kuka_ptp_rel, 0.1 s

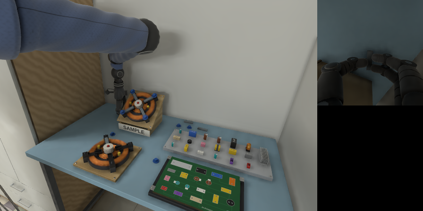R joints 84 4 -109 69 -71 1 123, 837 70 25, 0 0 -100, 84 54 0, 7, tips 0 -17 159, 15 13 160, -15 13 160. Torso joints 845. Base. Camera 87 -697 583, 76 48 -44, 54 -84 1

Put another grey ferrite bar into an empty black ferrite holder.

PTP_REL {A1 0.38, A2 0.29, A3 0.36, A4 0.76, A5 -0.44, A6 -0.02, A7 0.38}
GRIP(0.0)
